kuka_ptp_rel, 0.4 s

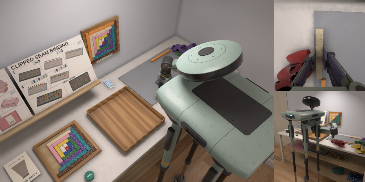R joints 104 96 -80 140 -79 92 -60, 483 -168 54, 0 0 -100, 99 12 0, 21. Torso joints 602. Base. Camera -230 635 1203, 52 -42 -74, -61 -79 2

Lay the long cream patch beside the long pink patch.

PTP_REL {A1 -5.76, A2 3.36, A3 8.10, A4 -3.86, A5 7.90, A6 3.52, A7 -6.12}
GRIP(10.8)
